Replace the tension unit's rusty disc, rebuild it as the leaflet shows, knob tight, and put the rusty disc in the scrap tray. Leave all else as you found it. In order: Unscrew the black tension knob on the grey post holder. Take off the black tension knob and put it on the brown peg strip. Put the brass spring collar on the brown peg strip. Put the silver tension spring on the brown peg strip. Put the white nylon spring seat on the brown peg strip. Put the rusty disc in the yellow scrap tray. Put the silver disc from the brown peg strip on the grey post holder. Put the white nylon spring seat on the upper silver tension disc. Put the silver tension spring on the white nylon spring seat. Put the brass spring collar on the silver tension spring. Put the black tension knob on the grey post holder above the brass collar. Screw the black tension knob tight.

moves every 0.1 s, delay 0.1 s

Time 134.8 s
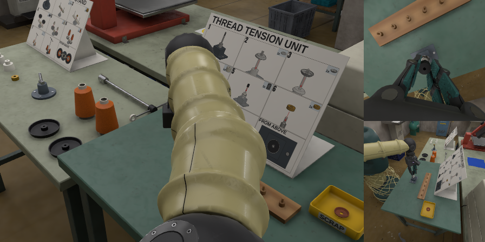C533 R500631408500600501492501400024e498563287

R500500499499553500500
R500499499499553500500e490482503
R500499499499553500500
R500499499499555501500e488480504
R499499499499555501500
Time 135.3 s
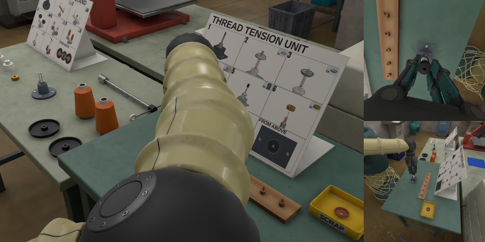C533 R500631408500600501412501452024e493553289

R499499499499556501500e485479506
R499499499499555501500
R499499499499555501500e483477508
R498499499499555501500
R498499499499556502500e480475511
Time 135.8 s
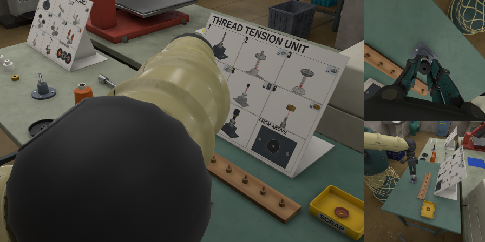C533 R501631408501600501415500552024e485542292

R498499499499555502500
R498499499499554501500e477475514
R497499500500555501500
R497499500500556501500e472474518
R497499500500555501500
